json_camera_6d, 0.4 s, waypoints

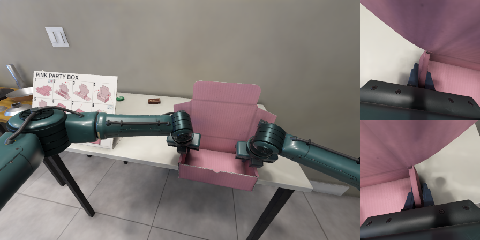R 249 147 541, 15 48 86, 98 7 -21, 15. L 24 115 587, 10 48 87, 98 12 -18, 9. Base. Camera 1218, 0 -84 -54
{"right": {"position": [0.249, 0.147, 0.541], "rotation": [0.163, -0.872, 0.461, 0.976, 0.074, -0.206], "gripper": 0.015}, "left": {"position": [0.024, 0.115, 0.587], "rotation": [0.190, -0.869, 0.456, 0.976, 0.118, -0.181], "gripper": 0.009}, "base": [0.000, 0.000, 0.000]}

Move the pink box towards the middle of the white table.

{"right": {"position": [0.248, 0.148, 0.543], "rotation": [0.182, -0.881, 0.438, 0.977, 0.113, -0.179], "gripper": 0.008}, "left": {"position": [0.022, 0.117, 0.591], "rotation": [0.196, -0.874, 0.444, 0.975, 0.125, -0.185], "gripper": 0.006}, "base": [0.000, 0.000, 0.000]}
